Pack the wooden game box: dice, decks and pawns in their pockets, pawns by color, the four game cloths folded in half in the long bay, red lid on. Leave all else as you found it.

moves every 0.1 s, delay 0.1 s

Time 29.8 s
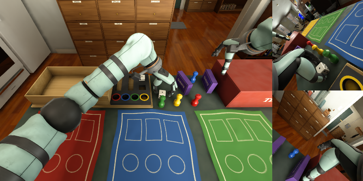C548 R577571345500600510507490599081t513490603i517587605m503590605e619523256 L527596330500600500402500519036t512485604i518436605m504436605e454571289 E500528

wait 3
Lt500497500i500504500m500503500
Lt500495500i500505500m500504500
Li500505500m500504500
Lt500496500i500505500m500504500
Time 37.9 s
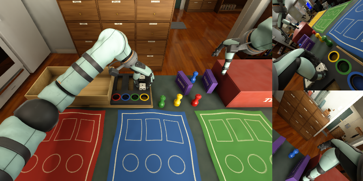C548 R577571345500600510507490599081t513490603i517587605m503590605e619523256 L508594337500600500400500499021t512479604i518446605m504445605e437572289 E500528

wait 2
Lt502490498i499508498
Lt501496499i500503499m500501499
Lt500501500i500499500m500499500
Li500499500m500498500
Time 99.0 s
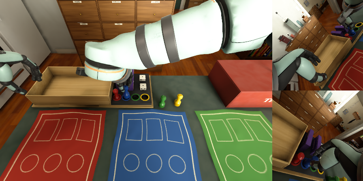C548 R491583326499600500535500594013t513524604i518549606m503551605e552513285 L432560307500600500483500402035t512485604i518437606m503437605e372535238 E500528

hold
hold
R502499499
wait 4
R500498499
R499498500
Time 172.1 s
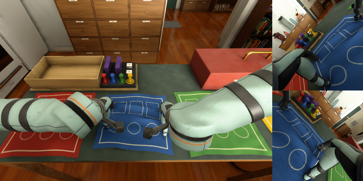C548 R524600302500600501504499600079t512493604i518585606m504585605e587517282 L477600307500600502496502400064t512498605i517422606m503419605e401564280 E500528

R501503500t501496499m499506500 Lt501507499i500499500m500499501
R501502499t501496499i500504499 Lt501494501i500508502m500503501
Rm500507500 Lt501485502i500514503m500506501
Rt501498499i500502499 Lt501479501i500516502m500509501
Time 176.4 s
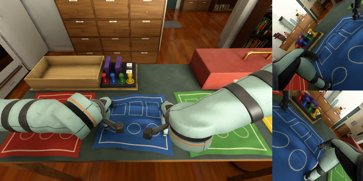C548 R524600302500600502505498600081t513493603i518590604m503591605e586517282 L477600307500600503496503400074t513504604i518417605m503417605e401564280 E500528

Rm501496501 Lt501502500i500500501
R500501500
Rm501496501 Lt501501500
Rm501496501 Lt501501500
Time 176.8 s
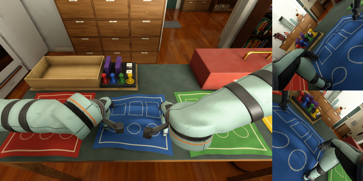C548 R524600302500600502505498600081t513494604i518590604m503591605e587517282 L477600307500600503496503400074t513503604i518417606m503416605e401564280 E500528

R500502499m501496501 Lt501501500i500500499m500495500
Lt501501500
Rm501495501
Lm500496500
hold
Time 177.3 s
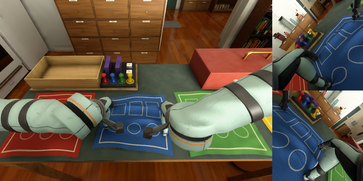C548 R524600302500600502505498600081t513494604i518590604m504590605e587517282 L477600307500600502496502400074t513503604i518417605m503416605e401564280 E500528

hold
R500501499
hold
R500502499m500494501
hold
Lt501501501
Lt500501501
Lm500496500
hold
Lt500502499
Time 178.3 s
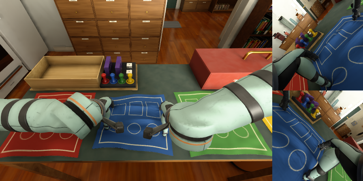C548 R524600302500600502504498600081t513494604i518590604m503590605e587517282 L477600307500600502496502400073t513502605i518417605m503417605e401564280 E500528

Lm500497500
Lt500503499
hold
Rm501493501 Lt500503499
hold
Lt500503499
Lt500504499
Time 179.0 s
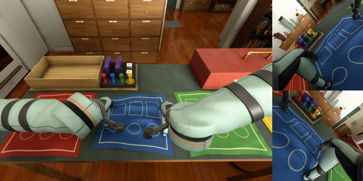C548 R524600302500600502505498600081t513493604i518590604m504590605e587517282 L477600307500600502496502400074t513503604i518417605m503417605e401564280 E500528

hold
hold
hold
Rm500493501
Lt500503500i500499500
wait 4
R500497499 L500498499t499504499
R499492499499499500500 L500493499499500500500
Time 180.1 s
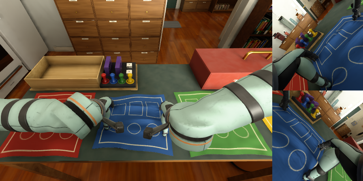C548 R524600302500600502504498600081t513494604i518590604m504589605e587517282 L477600306500600502496502400074t513503605i518417605m503417605e401564280 E500528

R499489499t500498500m500498501 L500489499t499504499
R500488499t499496500m500504500 L501487498t500499500i500503500m500502500
R500491500m500506499 L501490498t500493501i500504501m500502500
R500495503t499498500 L500494500t501481502i500511501m500506500
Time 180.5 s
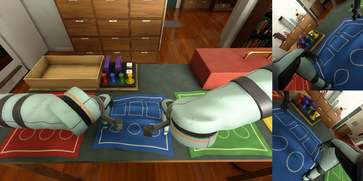C548 R524596302500600501503499600081t513491604i518590604m504586606e588515280 L477596306500600501496501400076t512505604i518418605m503415605e401560280 E500528

R500497505t500499500 L500497501t500495500i500504500m500504500
R500499505 Lt500499499m500505500
R500500504 Lt500502499i500501499m500505500
R500500503 Lt500498500i500503500m500505500
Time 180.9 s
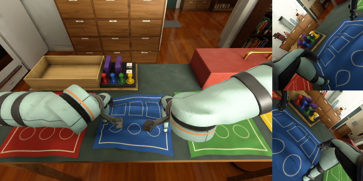C548 R524595304500600501504499600081t513490603i518590604m504589605e588514279 L477595306500600501496501400062t513497605i518424606m504420605e401559280 E500528

R500501502 L500501498t500496500i500504500m500505500
R500502500 L500504499m500505500
R500504499 L501505499t500492500i500505500m500503500
R501505499 L501505499t500499500i500501500
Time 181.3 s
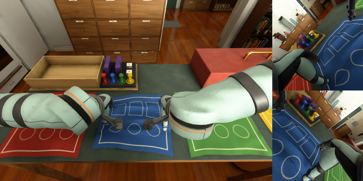C548 R524596305500600501503499600081t513490603i518590604m504590605e588515280 L477596306500600501496501400054t513494605i518428605m504427605e401560280 E500528

R501505499 L500505499t500501500m500501500
R500504499 L500505498i500498500
R500503499 L500503498
R500502499 L500501499
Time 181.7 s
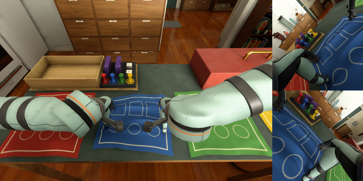C548 R524599305500600501504499600081t513490603i518590604m504590605e588516281 L477599306500600501496501400052t513493605i518428606m504428605e401562279 E500528

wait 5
L500500499
hold
hold
hold
Lm499499500
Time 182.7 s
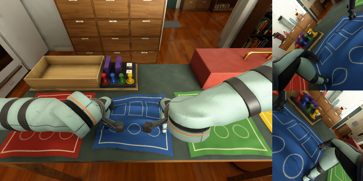C548 R524599305500600501504499600081t513490603i518590604m504590605e587517281 L477599306500600502496502400053t513493605i518428606m504428605e401563279 E500528

R500500499 L501501499
R500501499 L501502499
R500501500
L500502499m500499501
R500501500 Lt501501500
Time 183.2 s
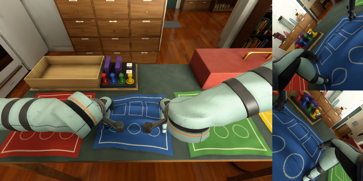C548 R524600305500600501504499600081t513489603i518590604m504589605e587518282 L477600307500600502496502400053t512493605i518428606m503428605e401563280 E500528

L500503499
hold
Rt500502501i500498501m500498501
R500502499t500508502i500495502m500496501 Lt501495500i500503500m500502500
Rt500516504i499490503m500494501 Lt501489499i500507500m500504500
R501501500t500522504i499487503m500490501 L500502499t501485499i500509500m500505500
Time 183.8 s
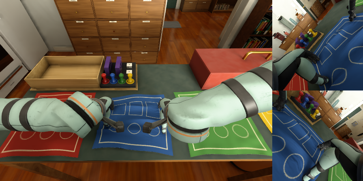C548 R524600305500600502504498600081t513490603i518587605m503590605e587518282 L477600307500600502496502400052t512493605i518429605m503428605e401564280 E500528

R501501500t500521503i499488502 Lt501482498i500510499m500507500
Rt500522502i500487502m500489501 Lt501485498i500510499m500508500
Rt501523501i500488501m500490500 L500503499t501491499i500506499
Rt501522500i500489500 Lt501498500i500501500m500503500
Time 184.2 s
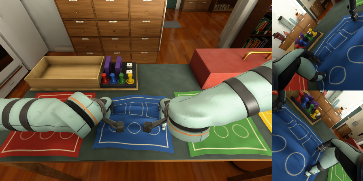C548 R524600305500600501503499600063t512503606i517575608m503581606e587518282 L477600307500600502496502400031t513480603i518440605m503434605e401564280 E500528

R501502501t501517500i500493500 L500502500t500505500i500495500m500499500
Rt501510499i500498499 Lt500509501i500491501m500497501
Rt501504499i500502499m500501500 Lt500510501
R500502500501500500500t501500499i500505499m500502500 Lt500511501i500493500m500496501
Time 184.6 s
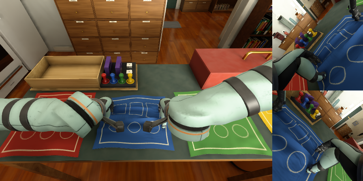C548 R524599305500600500504500600053t512507606i517570607m503575605e588518282 L477600307500600501496501400033t513481603i518436605m503435605e401564280 E500528

R500501500t501499499i500505499 Lt500512501i500494500
Rt501498499m500501500 Lt500514501i500495500m501495501
R501501500i500502499 Lt500514501
Rm500499500 Lt500515501m501495501
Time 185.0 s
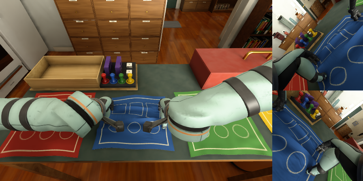C548 R524600305500600501503499600057t512505605i517575606m503576605e587517282 L477600307500600501497501400040t513484604i518430605m504433605e401563280 E500528

R500501499 Lt500516500
R500502499i500499500m500499500 Lt500516500i500501500
Li500502500m499497500
L500502498t500514499
Rt501499500 Lt500507500i500503500m499500500
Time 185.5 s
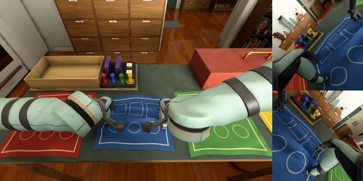C548 R524600305500600501503499600058t512505605i517575606m503575605e587518282 L477600307500600501497501400045t513488605i518430605m504431605e401563280 E500528

Rt501498500i500502500m500501500 Lt500495500i500504500m500503500
Rt501495500i500504500m500503500 L500503497t501481498i500511499m500507499
Rt501493500i500506500m500505500 Lt502470493i500517497m500511498
Rm500505500 Li500515497m500511498
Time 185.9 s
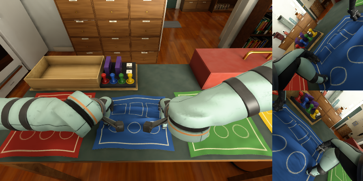C548 R524600305500600501504499600059t512505605i518576606m503576605e587518282 L477600307500600501496501400042t512488605i517436605m503432605e401563280 E500528

Rt501490499m500504500 L500502502t502481495i500508498m500507499
Rt501489499m500502500 Lt499516504i500490502m500498502
Rt501489498 L500500498t499525506i500482503m500491503
R500498499500500500500t501489498m500502500 L500498499t499522504i500482503m500489503
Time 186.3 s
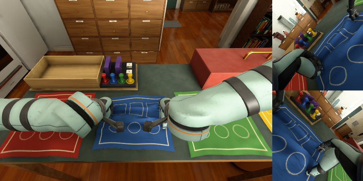C548 R524600305500600501504499600065t512503605i518581606m503580605e588517281 L477600307500600501496501400010t514467601i517448603m503441603e401564279 E500528

Rt501491498 Lt499518502i500486501m500489502
R500499500t500499500 Lt499514500m500491501
Rt500504501 Lt499512500i500498500
Rm500499500 L500501498t500510500
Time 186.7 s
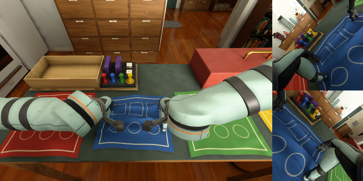C548 R524599305500600500504500600076t513492603i518581606m503581605e588517281 L477599307500600501496501400042t513486604i517431606m503432605e401563279 E500528

Rt500504501 Li501500500
Rt500501500i500501499m500501500
R500500499m500501500 L500502499t500502500i500502500m500497501
R500501499i500501500 Lt500501500m500498501
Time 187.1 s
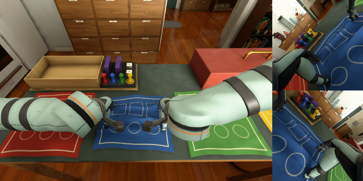C548 R524599305500600501504499600071t513497604i518581605m503581605e588517281 L477600307500600502496502400050t512493604i518431606m504431605e401563280 E500528

R500502499 Lt501500500
R500502500 L500503499i500501500
Lt501499500m500499500
Lt501498500
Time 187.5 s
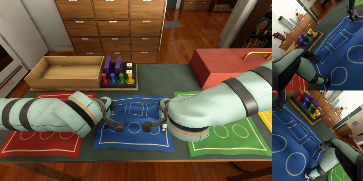C548 R524600306500600501504499600072t513497604i518582606m503582605e587518282 L477600307500600502496502400048t512492604i518432606m504431606e401564280 E500528

Rm500500501 Lm499500500
Lt501497500
Lt501496501m500501501
Rt500500501 Lm500502501
Lt501495500
Lt501494500m500503500
L500502499t501493500
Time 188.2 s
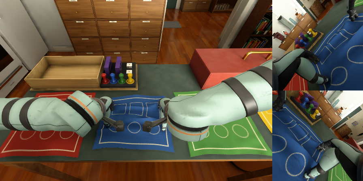C548 R524600306500600501504499600072t513497605i518582606m503581605e587518282 L477600307500600501496501400048t512492605i518432606m503431606e401564280 E500528

Rt500502500i500498500m500499500
Rt500507501i500495501m500497500 L500503500t501492500m500504500
Rt500513501i500492501m500495500
Lt502491499m500505500
Rt500510501i500496500 L500502499t502490499
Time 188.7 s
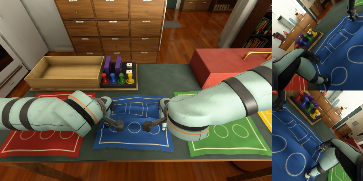C548 R524600306500600501504499600069t512498605i518578606m503581605e587518282 L477600307500600501496501400048t512492605i518432606m503431606e401563280 E500528

Rt500507500i500498500 Lm500505499
Rt500504500i500500499m500498500 L500503499t501493499m500506499
R501501499t500502500i500501500
hold
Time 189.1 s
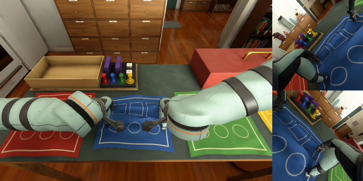C548 R524600306500600501504499600064t512501605i517576606m503579605e587518282 L477600307500600501496501400041t513486604i518432606m503433605e401563280 E500528

Rt500501500i500501500 L500502500t501496500
R500502500t500500499 Li500501500m500502500
Ri500502500 Lt500497500m500501500
hold
Rt500501500i500501499m500497500 L500503499m500499500
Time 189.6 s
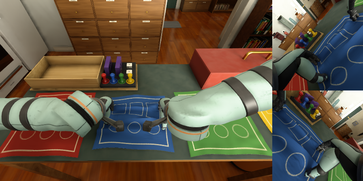C548 R524600306500600501504499600065t512500604i517576606m503579605e587518282 L477600307500600501496501400040t513487604i518433606m503435605e401563280 E500528

Ri500501499 Lt500496500i500503499m500501500
Ri500502499m500498500
R501502499t500500501i500502500m500500501 Li500504499
Ri500502500m500501501 Li500501500
Rt500499500i500502500 Li500499501
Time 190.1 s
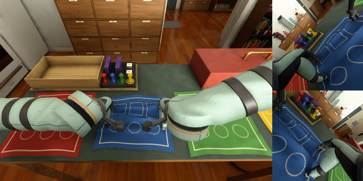C548 R524600306500600501504499600066t513500605i517578605m503579605e587518282 L477600307500600501496501400038t513486604i518436605m503435605e401563280 E500528

L500502500m500501501
Rt500501499i500499500m500499500 Lt500498500
Rt500505500i500495500m500497500 L500503500t500494500i500504500m500502500
Rt501514500i500489500m500494500 Lt500489499i500507499m500503499
Rt501519500i500487500m500491500 Lt500488498i500507499
R500502500 L500502500t500487498i500506499m500504499
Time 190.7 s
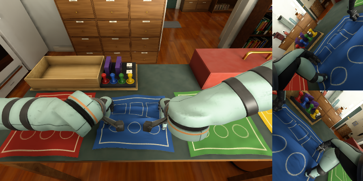C548 R524600306500600501504499600063t513501604i517574605m503579605e587518282 L477600307500600501496501400036t513486604i518438605m503436605e401563280 E500528

Rt500514500m500492500
Rt500511500m500495500 L500502501t501490499m500503500
Rt501507500i500501500m500497500 Lt501492499
Rt500501500i500505500m500500501 L500503501t501495499i500499500
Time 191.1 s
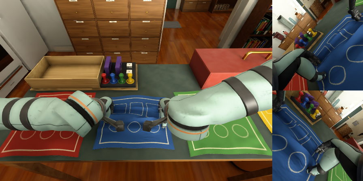C548 R524600306500600500504500600049t512507605i517566605m503572605e588518282 L477600307500600501496501400026t513480604i518444604m503440604e401564280 E500528

R501502500t500499500i500507500m500501500 L500503501t500496500
Rt500498500i500506500 L500502501t500497500
Rm500502500 Lt500498500i500498501m500500501
R500502500t500500499i500499500m500500501 Lm500499501
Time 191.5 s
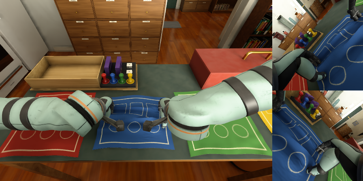C548 R524600306500600500504500600053t513506605i517572605m503572605e588518282 L477600307500600501496501400027t513481604i518443604m503441604e401563280 E500528

Rt500506500i500496500m500498500 Lt500498500
Rt501511500i500492500m500497500 Lt500499500i500498500
Rt501515499i500491499m500495500 Lt500500501m500498500
Rt501517498i500491499 Lt500499500i500501500m500499500
Rt502522496i500489498m500492499 Li500500501
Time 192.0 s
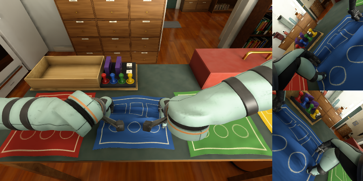C548 R524600306500600500504500600048t512508605i517566605m503570605e587518282 L477600307500600501496501400028t513482604i518441605m503441605e401563280 E500528

Rt501517497i500492499m500491499 Lt500497500i500501500m500502500
Rt500508499i500496500 Lt501490499i500504499
Rt499499501m500492500 Lt502481496i500509497m500505499
Rt499496502i500501501 Lt502476493i499512496m500506498
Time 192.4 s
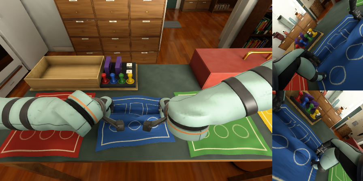C548 R524600306500600501504499600022t514527602i517556604m503566604e587518282 L477600307500600501496501400028t512482605i518442605m503442605e401563280 E500528

Rt500496501 Lt502477493i499510497m500506498
Rt500495501i500503500m500496500 L500501500t501487496i500505499m500504499
Rt500492502i500506501m500499501 L500500498t500500501i500501501m500501501
Rt500490502i500508501m500501501 L500501497t500503501i500500501
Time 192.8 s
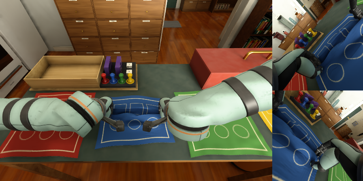C548 R524600306500600501504499600024t513524603i517557604m503564605e587518281 L477600307500600501496501400001t514464600i517451602m504448603e401564279 E500528

Rt499490501 L500502498t500504501i500499501
Rt499489500 Lt499504502m500500501
Rt499489500 L500503498t499504502i500498501
Rt500490500 Lt499505502i500497502
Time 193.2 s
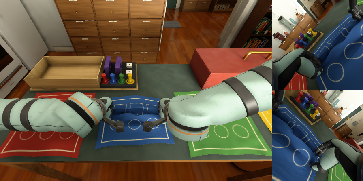C548 R524600306500600501504499600033t513518604i517564605m503565605e587518282 L477600307500600502496502400005t514467602i517451603m504447603e401564280 E500528

Rt500497501i501500500 Lm500499501
Rt501507500i500496500m500498500 Lt499507501i501496501m500499501
Rt501517498i500490498m500495499 Lt499508502i501494501m500498501
Rt502525494i499485496m500492498 L500503499t499509502m500498501
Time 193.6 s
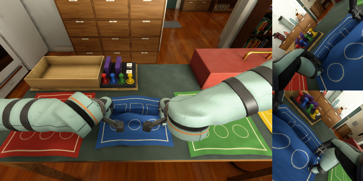C548 R524600306500600501504499600038t512513604i518563605m503565605e587518282 L477600307500600502496502400007t513468603i517451604m504447604e401564280 E500528

Rt503530490i500484495m500489497 Lt499508502m500499501
Rt502523492m500491498 Lt499509503i500495502m500499502
Rt500506499i500496500m500494500 L500502498t499510503
R500501499t499498502i500499501m500498501 Lt499511503i500494502m500498502
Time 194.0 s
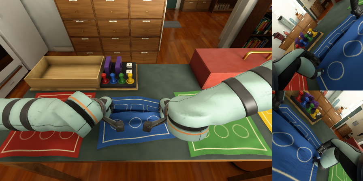C548 R524600306500600501504499600004t514536599i518550602m503556603e587518282 L477600307500600502496502400009t513470603i518449604m504447604e401564280 E500528

Rt499496502i500500501 Lt499512502m500497502
Rt499495502m500498501 Li500495501
Rt499496502i500501501 Li500496501m499498501
Rt500495502i500503501m500500501 Lt499510502i500497501
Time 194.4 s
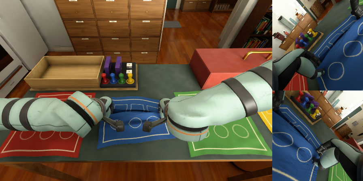C548 R524600306500600501504499600009t513532602i518550604m503556604e587518282 L477600307500600502496502400014t513473604i518446605m504447605e401563280 E500528

Rt500492502i500506501m500502501 Lt499510502
Rt499489502i500508501m500503501 Lt499511502
Rt499488502i500508501
Rt499487502i500508502m500503502 L500503498
Rt499493502i500505502 Lt500505501i501500500m500500501
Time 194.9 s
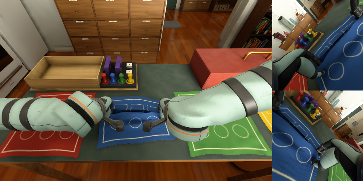C548 R524600306500600501504499600014t513528603i518554604m503556604e587518282 L477600307500600502496502400014t513473604i517446606m503447605e401563280 E500528

Rt500492502i500502502m500501502 Lt500496499i500504499m501502500
Rt500500501i500501501m500501501 Lt501491498i500508498m501504499
Rt500506499i500498499m500499500 Lt501489496i499509497m500504498
R501502499t501511497i500495498m500497499 Lt501487495i500508497m500506498
